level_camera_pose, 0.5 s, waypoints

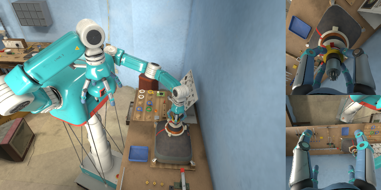R -150 388 492, 0 100 0, 80 -1 60, 126, tips 0 -73 123, 72 0 123, 0 72 123, -72 0 123. L 197 798 743, -1 100 1, 24 0 97, 47, tips 0 30 123, 30 0 123, 0 -30 123, -31 0 123. Base. Camera 1806, -1 63 77, 100 1 0
R463597373500600500580499560126t500500500i500500500m500500500r500500500 L549700436499600501524500597047t500500500i500500500m500500500r500500500 B500500500

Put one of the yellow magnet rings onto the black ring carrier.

L549701436499600501524499597033t500495499i493501498m500507498r507501498
